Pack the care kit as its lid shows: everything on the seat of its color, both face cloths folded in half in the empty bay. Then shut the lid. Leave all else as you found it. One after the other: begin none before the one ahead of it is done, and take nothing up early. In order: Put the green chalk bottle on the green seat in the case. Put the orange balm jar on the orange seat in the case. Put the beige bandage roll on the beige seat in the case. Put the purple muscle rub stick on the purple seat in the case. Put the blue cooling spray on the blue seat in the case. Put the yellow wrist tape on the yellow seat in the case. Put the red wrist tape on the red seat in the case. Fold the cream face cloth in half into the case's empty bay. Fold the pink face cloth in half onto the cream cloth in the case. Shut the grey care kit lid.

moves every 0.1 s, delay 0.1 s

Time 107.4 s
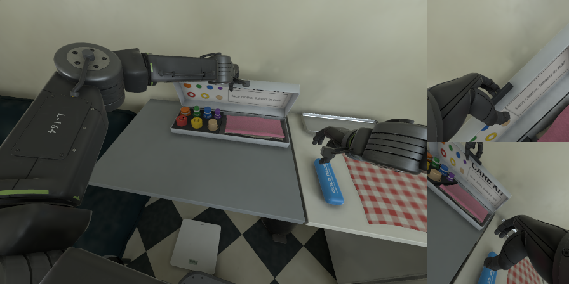C547 R574588326503598517516483597050t512508605i520570606m505571605r492533555l482533550e623534244 L518578402513589543473545415038t512485605i520434606m505435605r491466555l482467550e443535322 E516546

L492521466519505492500i500501500
L493523468520505492500i500502500e472535499
L494525470521505491500t500499500e476537498
L496526472520506491500i500502500
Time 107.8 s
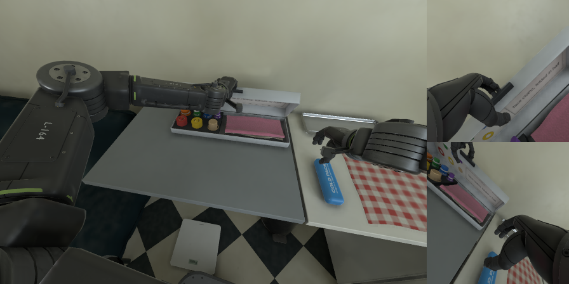C547 R574588326503598517516482597050t512508605i520570606m505571605r492533555l482533550e623535244 L515584392521578559473563427040t512487604i520434605m506435605r491466555l482467550e432544322 E516546

L498527473519506491500i500502500
L500524476516506492500i500502500
L502521481513505493500
L502513488
